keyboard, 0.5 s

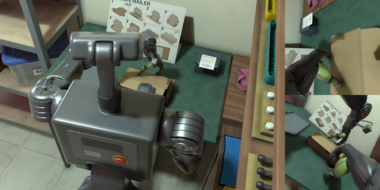R 21 966 839, 5 96 29, 21 -30 93, 33, tips 15 21 125, 24 72 126, 6 66 124, -10 40 66, -21 39 59. L 51 979 1014, -41 91 2, -88 -39 -28, 92, tips 15 5 125, 21 -104 124, 7 -99 125, -10 -40 66, -21 -40 59. Base. Camera 1889, 1 75 66, 100 -2 0

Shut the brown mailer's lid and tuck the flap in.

R> d11 f18 w31 i11 l2 z8 middle 0 7 1 L> w1 j1 x13 thumb 0 -1 0 index 0 2 0 middle 0 2 0
